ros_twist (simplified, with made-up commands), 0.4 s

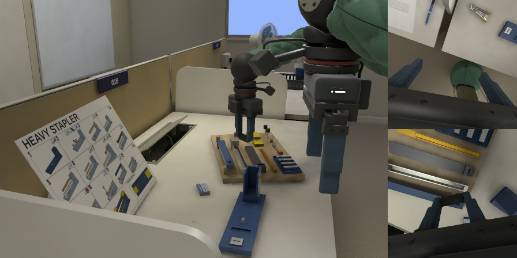R 704 -270 135, -2 -2 -100, -66 75 0, 43. L 589 371 310, 0 0 -100, 0 -100 0, 110. Camera 678 847 500, 16 -94 -30, -99 -16 0

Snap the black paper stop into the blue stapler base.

right_twist: {linear: {x: -0.005, y: 0.230, z: 0.011}, angular: {x: 0.02, y: -0.03, z: 0.51}}
right_gripper: {position: 0.033}
left_twist: {linear: {x: 0.000, y: 0.002, z: -0.001}, angular: {x: 0.00, y: 0.00, z: 0.00}}
left_gripper: {position: 0.110}
